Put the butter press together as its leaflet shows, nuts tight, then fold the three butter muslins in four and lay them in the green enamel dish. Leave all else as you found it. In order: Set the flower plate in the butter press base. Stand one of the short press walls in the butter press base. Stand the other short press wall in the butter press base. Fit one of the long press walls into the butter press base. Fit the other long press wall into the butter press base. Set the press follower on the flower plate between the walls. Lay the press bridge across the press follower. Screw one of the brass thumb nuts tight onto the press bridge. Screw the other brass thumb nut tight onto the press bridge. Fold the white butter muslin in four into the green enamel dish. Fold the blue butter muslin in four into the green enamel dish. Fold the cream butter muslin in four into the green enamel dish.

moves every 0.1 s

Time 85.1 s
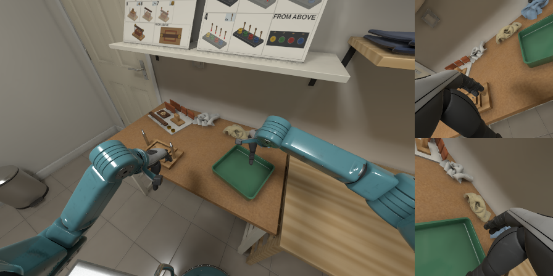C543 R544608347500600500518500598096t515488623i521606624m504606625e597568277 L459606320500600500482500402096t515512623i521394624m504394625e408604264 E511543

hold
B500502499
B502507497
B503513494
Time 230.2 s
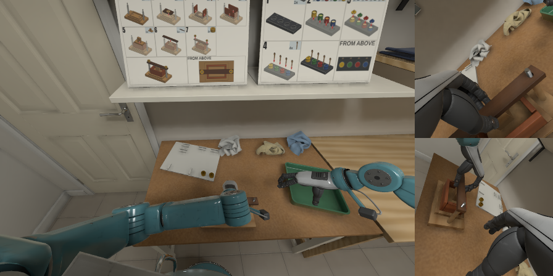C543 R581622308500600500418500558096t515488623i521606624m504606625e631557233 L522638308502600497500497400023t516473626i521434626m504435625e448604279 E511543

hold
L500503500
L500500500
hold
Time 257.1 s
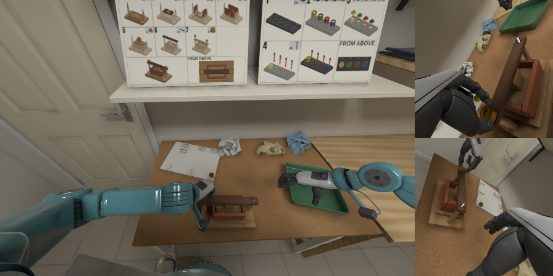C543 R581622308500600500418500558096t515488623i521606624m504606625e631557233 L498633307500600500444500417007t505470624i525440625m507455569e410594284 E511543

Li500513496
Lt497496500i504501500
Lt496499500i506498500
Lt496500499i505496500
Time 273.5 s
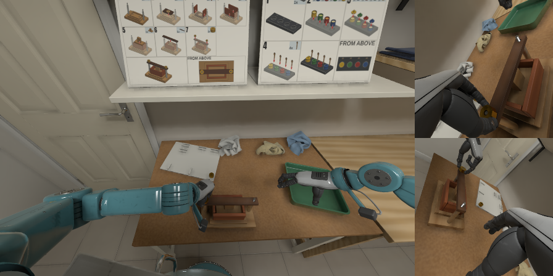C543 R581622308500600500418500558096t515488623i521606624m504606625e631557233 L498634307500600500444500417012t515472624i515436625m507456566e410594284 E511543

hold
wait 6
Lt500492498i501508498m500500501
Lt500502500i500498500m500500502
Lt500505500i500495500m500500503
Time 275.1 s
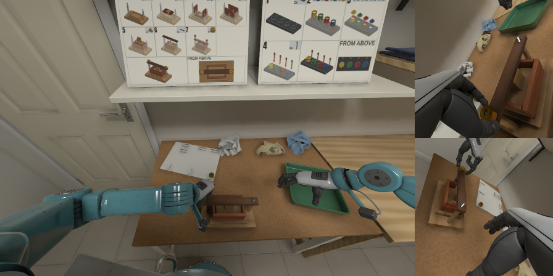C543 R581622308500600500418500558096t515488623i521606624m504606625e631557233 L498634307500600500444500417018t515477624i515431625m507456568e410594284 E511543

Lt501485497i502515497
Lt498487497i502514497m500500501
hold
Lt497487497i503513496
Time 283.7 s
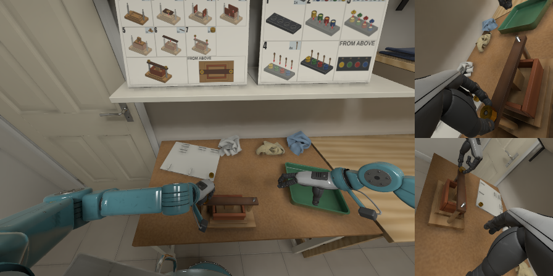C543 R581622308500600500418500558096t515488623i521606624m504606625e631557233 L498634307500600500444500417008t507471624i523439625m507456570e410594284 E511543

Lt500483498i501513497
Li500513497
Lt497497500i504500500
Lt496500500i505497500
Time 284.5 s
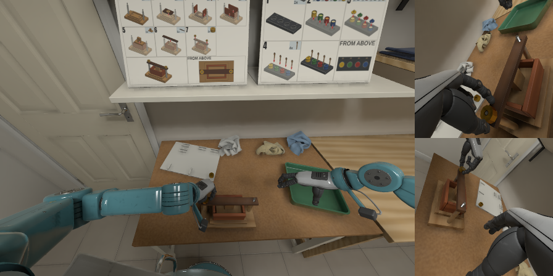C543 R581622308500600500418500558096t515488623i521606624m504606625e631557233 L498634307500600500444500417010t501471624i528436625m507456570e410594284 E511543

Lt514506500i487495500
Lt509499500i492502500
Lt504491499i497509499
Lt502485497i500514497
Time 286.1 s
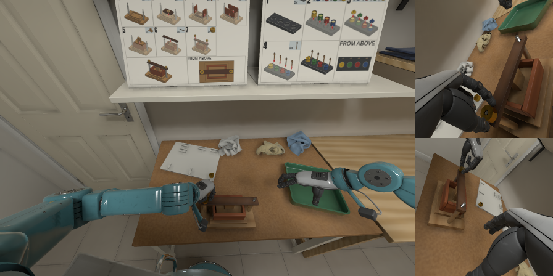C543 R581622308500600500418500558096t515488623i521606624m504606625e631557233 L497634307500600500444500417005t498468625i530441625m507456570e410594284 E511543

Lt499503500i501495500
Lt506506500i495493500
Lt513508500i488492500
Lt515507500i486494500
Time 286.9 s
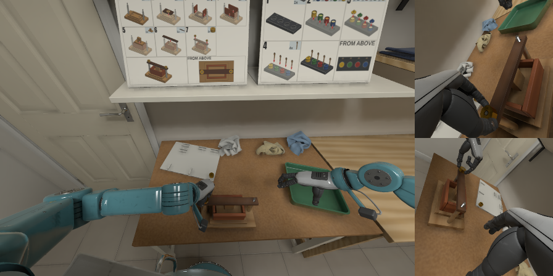C543 R581622308500600500418500558096t515488623i521606624m504606625e631557233 L498634307500600500444500417012t514473624i515436625m507456570e410594284 E511543

Lt498487497i502513497
Li503513497
Lt497487497
Lt497486497i504513496
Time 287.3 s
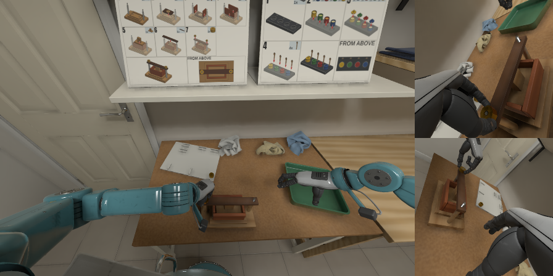C543 R581622308500600500418500558096t515488623i521606624m504606625e631557233 L498634307500600500444500417011t511473624i518437626m507456570e410594284 E511543

Lt497484497i504513496
Lt497484497i504514496
Lt499483497i503514496
Lt501483498
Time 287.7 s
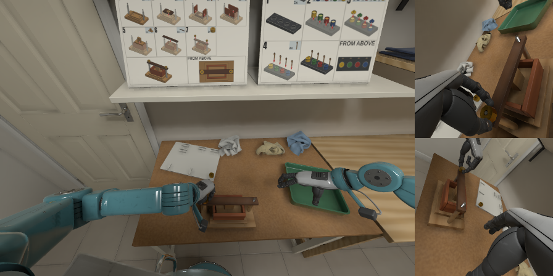C543 R581622308500600500418500558096t515488623i521606624m504606625e631557233 L498634307500600500444500417005t503469624i526441625m507456570e410594284 E511543

Li499512496
Lt496498500i503499501
Lt495501500i505497501
Lt497502499i504495500
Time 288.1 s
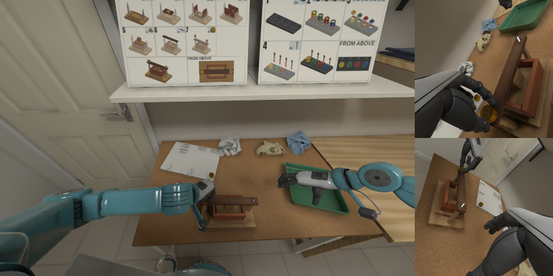C543 R581622308500600500418500558096t515488623i521606624m504606625e631557233 L497634307500600500444500417005t498469625i531441626m507456570e410594284 E511543

Lt502505500i498493500
Lt510507500i491492500
Lt515507500i486493500
Lt513504500i487497500
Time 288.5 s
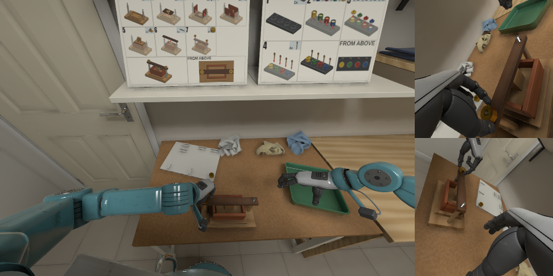C543 R581622308500600500418500558096t515488623i521606624m504606625e631557233 L498634307500600500444500417016t510475625i520432625m507456570e410594284 E511543

Lt508498499i493503499
Lt504490498i498510498
Lt502486497i501514497
Lt499487497i502513497
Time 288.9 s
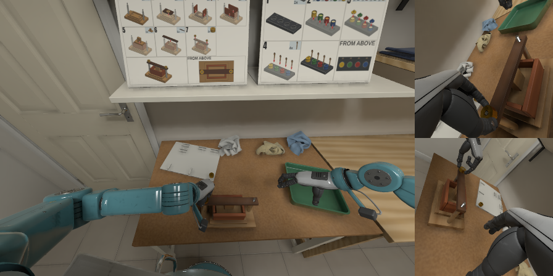C543 R581622308500600500418500558096t515488623i521606624m504606625e631557233 L498634307500600500444500417011t515472624i515435625m507456570e410594284 E511543

Lt498488497
Lt497487497i503513496
Lt497487497i504513496
Lt497486497i505514496
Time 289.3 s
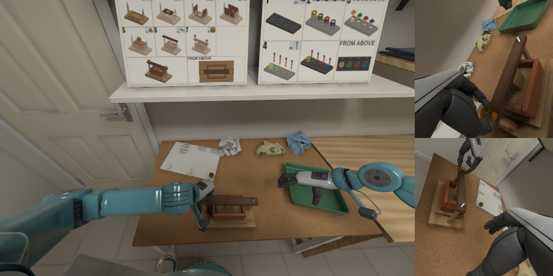C543 R581622308500600500418500558096t515488623i521606624m504606625e631557233 L498634307500600500444500417010t510472624i519436625m507456570e410594284 E511543

Lt497485497i504514496
Lt499484498i503514497
Lt500483498i501514497
hold
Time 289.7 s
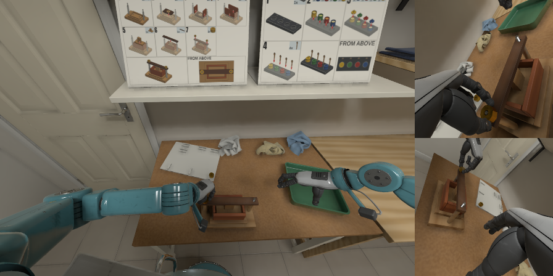C543 R581622308500600500418500558096t515488623i521606624m504606625e631557233 L498634307500600500444500417005t502469624i527442625m507456570e410594284 E511543

Lt497497500i503501500
Lt496500500i505498500
Lt496501500i505497500
Lt500503500i500495500
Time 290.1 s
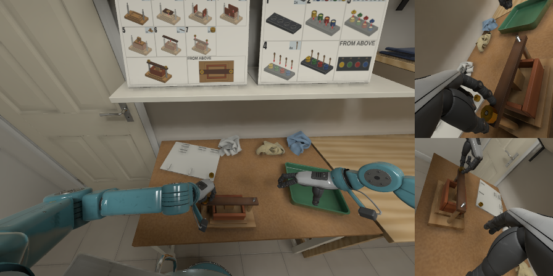C543 R581622308500600500418500558096t515488623i521606624m504606625e631557233 L498634307500600500444500417006t497469624i532440625m507456570e410594284 E511543

Lt507506500i493492500
Lt514508500i487492500
L500501500t515506500i486494500
Lt510501499i491500499
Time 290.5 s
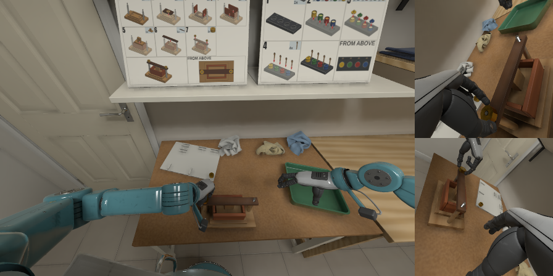C543 R581622308500600500418500558096t515488623i521606624m504606625e631557233 L498634307500600500444500417017t512476625i517431625m507456570e410594284 E511543

Lt505493498i496508498
Lt502486497i500514497
Lt499486497i502514497
hold
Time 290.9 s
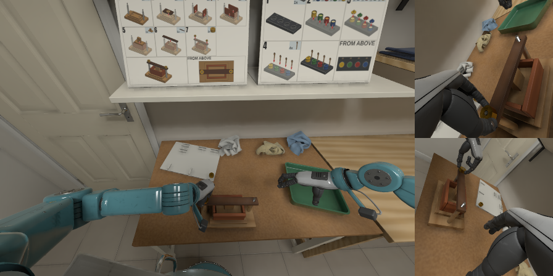C543 R581622308500600500418500558096t515488623i521606624m504606625e631557233 L498634307500600500444500417012t514473624i516436625m507456570e410594284 E511543

Lt498487497i503512497
Lt498486497i504513496
L500500500t497485497i504513496
Lt497484497i504514496
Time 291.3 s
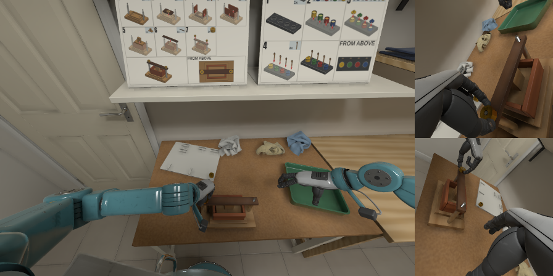C543 R581622308500600500418500558096t515488623i521606624m504606625e631557233 L498634307500600500444500417010t509472624i520437625m507456570e410594284 E511543

Lt498484498i503514497
Lt499483498i502514497
Lt501483498i501513497
Lt497496500i504502500
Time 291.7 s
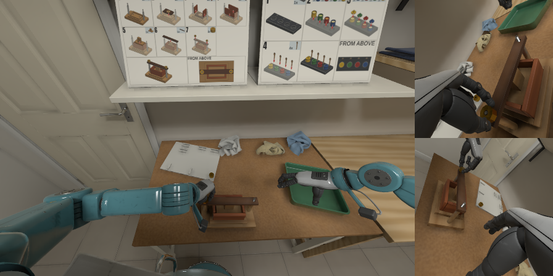C543 R581622308500600500418500558096t515488623i521606624m504606625e631557233 L498634307500600500444500417003t502468625i527443625m507456570e410594284 E511543

Lt496498500i504499500
Lt496501500i505496500
Lt498502499i502495500
Lt504505499i496493500
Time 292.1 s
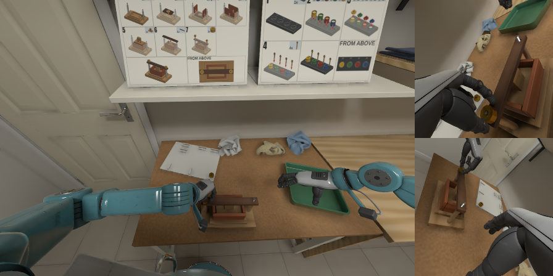C543 R581622308500600500418500558096t515488623i521606624m504606625e631557233 L498634307500600500444500417007t498469624i531439625m507456570e410594284 E511543

Lt511507500i489492500
Lt515507500i486493500
Lt513503500i489498500
Lt507496499i494505499
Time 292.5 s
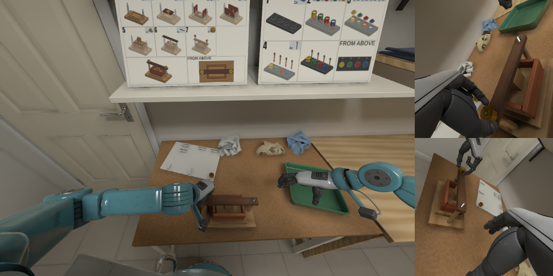C543 R581622308500600500418500558096t515488623i521606624m504606625e631557233 L498634307500600500444500417017t514476624i516432625m507456570e410594284 E511543

Lt503489498i499512498
Lt502485497i501514497
Lt498487497i502513497
hold
Lt497487497i503513496
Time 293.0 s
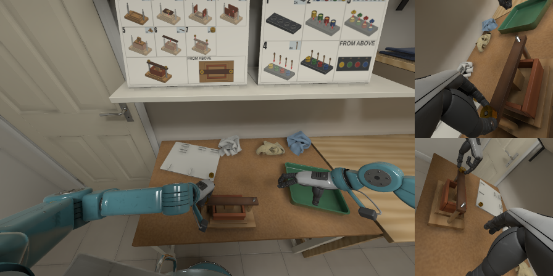C543 R581622308500600500418500558096t515488623i521606624m504606625e631557233 L498634307500600500444500417011t513472624i516436625m507456570e410594284 E511543

Lt497486497i504514496
Lt497485497i505514496
Lt497484497i505514496
Lt498483497i503515496
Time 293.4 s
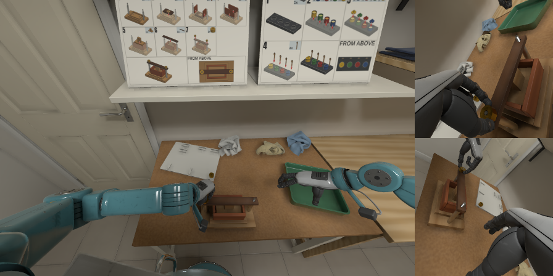C543 R581622308500600500418500558096t515488623i521606624m504606625e631557233 L498634307500600500444500417009t507471624i523438625m507456570e410594284 E511543

Lt500483498
Li498513496
Lt497497500i503500500
Lt496500500i505498500
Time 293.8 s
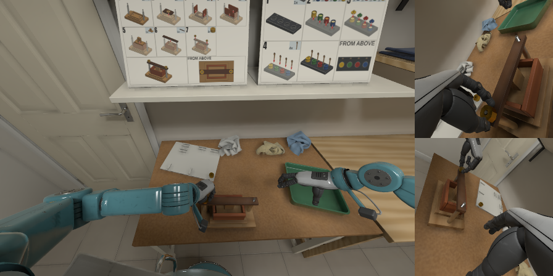C543 R581622308500600500418500558096t515488623i521606624m504606625e631557233 L497634307500600500444500417004t500468624i528442625m507456570e410594284 E511543

Lt497501500i505496501
Lt502504500i500494500
Lt509507500i492492500
Lt514508500i486493500
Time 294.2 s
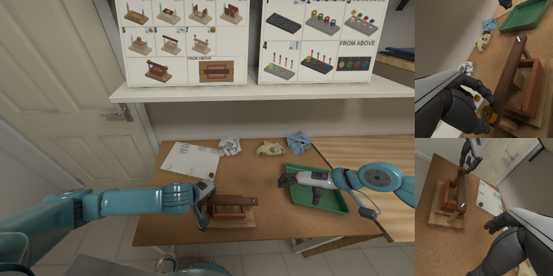C543 R581622308500600500418500558096t515488623i521606624m504606625e631557233 L498634307500600500444500417010t501472625i529436625m507456570e410594284 E511543

Lt514506500i486495500
Lt509499499i492502499
Lt504491498i497509498
Lt502485497i501514497
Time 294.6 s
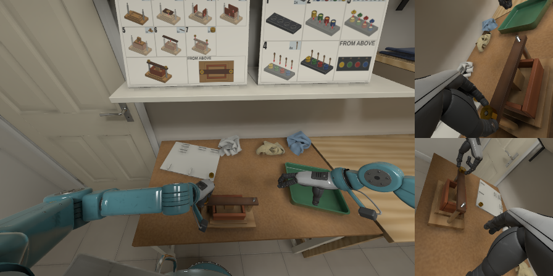C543 R581622308500600500418500558096t515488623i521606624m504606625e631557233 L498634307500600500444500417014t514474624i516435625m507456570e410594284 E511543

Lt499486497i502513497
Lt498487497
Lt497487497i503512497
Lt497486497i504513497
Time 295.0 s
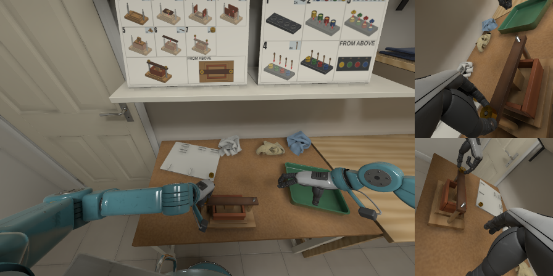C543 R581622308500600500418500558096t515488623i521606624m504606625e631557233 L498634307500600500444500417011t513472624i517436625m507456570e410594284 E511543

Lt497485497i504513496
Lt498484497i504513496
Lt499484497i503514496
Lt500483498
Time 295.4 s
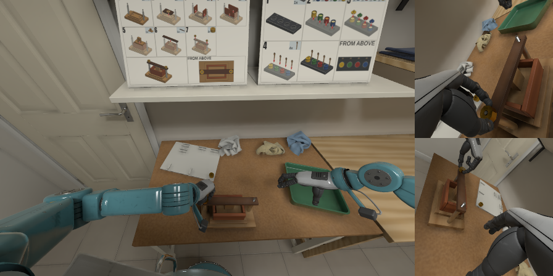C543 R581622308500600500418500558096t515488623i521606624m504606625e631557233 L498634307500600500444500417007t506470624i524440625m507456570e410594284 E511543

Lt501484498i500513497
Lt496496500i503501501
Lt495499500i504498501
Lt496501500i505496500
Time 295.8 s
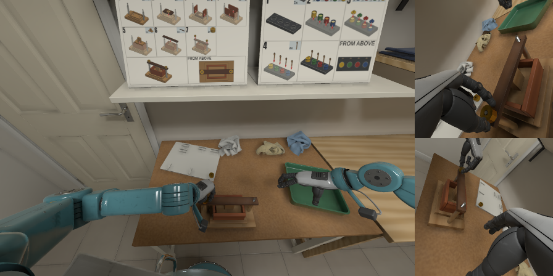C543 R581622308500600500418500558096t515488623i521606624m504606625e631557233 L498634307500600500444500417004t500468625i529442626m507456570e410594284 E511543

Lt499502500i501495500
Lt506506500i495493500
Lt512507500i488492500
Lt515507500i486493500
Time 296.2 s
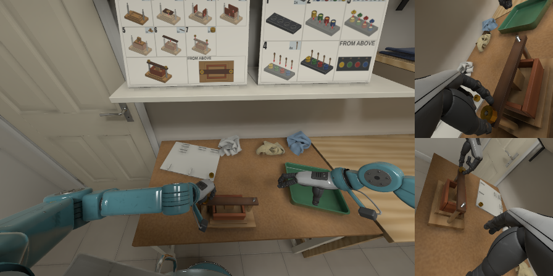C543 R581622308500600500418500558096t515488623i521606624m504606625e631557233 L498634307500600500444500417013t504473625i525434626m507456570e410594284 E511543

Lt511502499i490499499
Lt506494498i495506498
Lt503487497i500513497
Lt502486497i501514497
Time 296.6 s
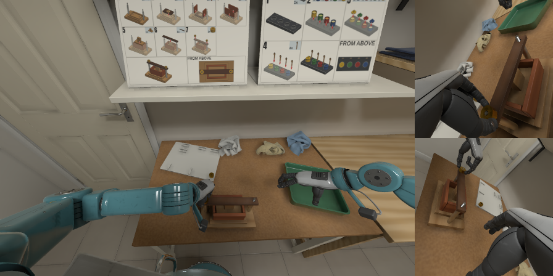C543 R581622308500600500418500558096t515488623i521606624m504606625e631557233 L498634307500600500444500417012t514472624i516435624m507456570e410594284 E511543

Lt498488498i502513498
Lt498488497i503513497
Lt497487497i504513496
Lt497486497i504513496
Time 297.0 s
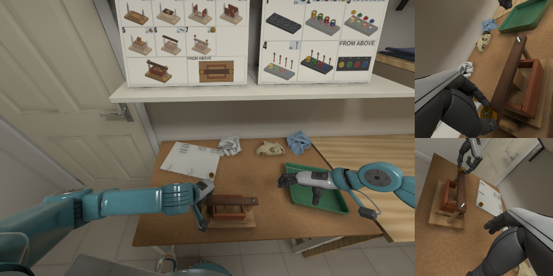C543 R581622308500600500418500558096t515488623i521606624m504606625e631557233 L498634307500600500444500417011t511472624i518436625m507456570e410594284 E511543

Lt497485497i504514496
Lt498484497i504514496
Lt499483498i502514497
Lt501483498i501514497
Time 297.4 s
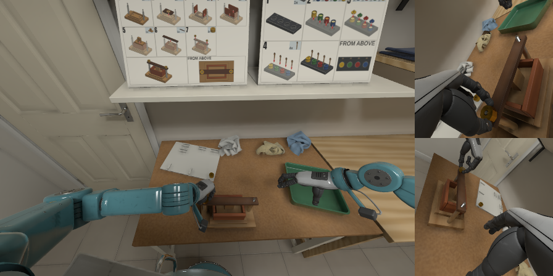C543 R581622308500600500418500558096t515488623i521606624m504606625e631557233 L498634307500600500444500417006t503469624i526441625m507456570e410594284 E511543

hold
Lt497498500i504500500
Lt496501500i505496500
Lt497502500i503495500
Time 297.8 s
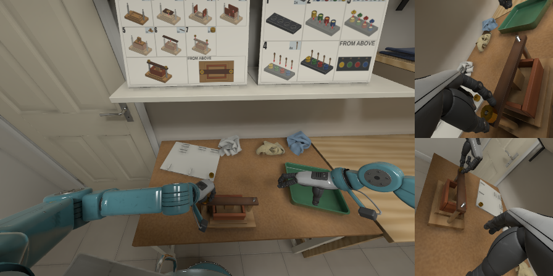C543 R581622308500600500418500558096t515488623i521606624m504606625e631557233 L498634307500600500444500417005t498469624i531441625m507456570e410594284 E511543

Lt503505500i498493500
Lt510507500i490492500
Lt515507500i486493500
Lt513504500i487496500
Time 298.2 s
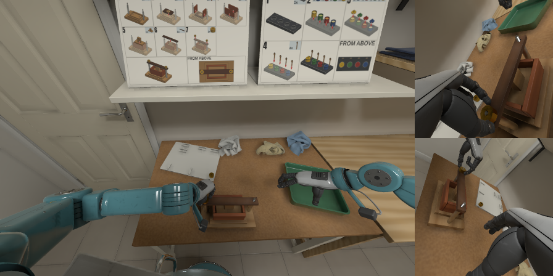C543 R581622308500600500418500558096t515488623i521606624m504606625e631557233 L498634307500600500444500417016t509475625i520432625m507456570e410594284 E511543

Lt508498499i493503499
Lt504490498i498510498
Lt502486497i501514497
Lt499487497i502513497
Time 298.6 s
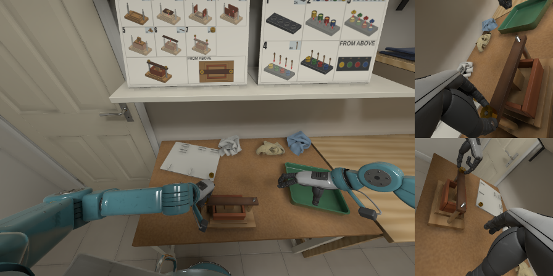C543 R581622308500600500418500558096t515488623i521606624m504606625e631557233 L498634307500600500444500417011t515472624i515436625m507456570e410594284 E511543

Lt498488497
Lt497487497i503513497
Lt497486497i504513496
Lt497485497i505513496
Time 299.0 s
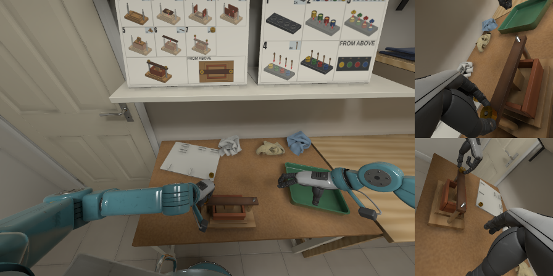C543 R581622308500600500418500558096t515488623i521606624m504606625e631557233 L498634307500600500444500417010t510472624i519437625m507456570e410594284 E511543

Lt497484497i504514496
Lt498483498i503514497
hold
Lt502484498i500513497
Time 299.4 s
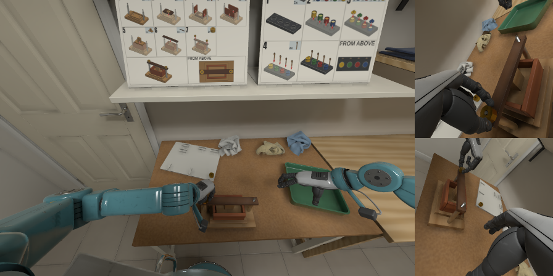C543 R581622308500600500418500558096t515488623i521606624m504606625e631557233 L498634307500600500444500417005t503469625i526442625m507456570e410594284 E511543

L500501501t497497500i504500500
Lt495499500i505497500
Lt495501499i504496500
Lt500503499i500494500
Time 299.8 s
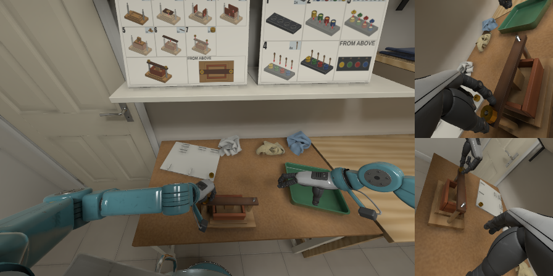C543 R581622308500600500418500558096t515488623i521606624m504606625e631557233 L498634307500600500444500417006t497469624i531440625m507456570e410594284 E511543

Lt507506500i493493500
Lt514508500i488492500
Lt515506500i487494500
Lt510501499i491500499
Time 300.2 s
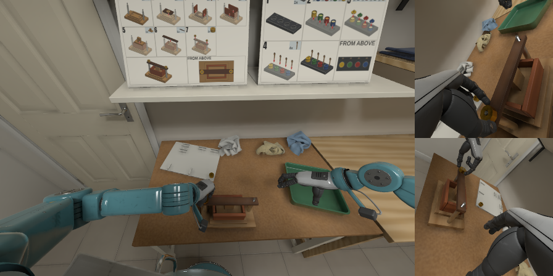C543 R581622308500600500418500558096t515488623i521606624m504606625e631557233 L498634307500600500444500417017t512476624i518431625m507456570e410594284 E511543

Lt505493499i496508499
Lt502487498i499514498
Lt499486497i502514497
Lt498488497
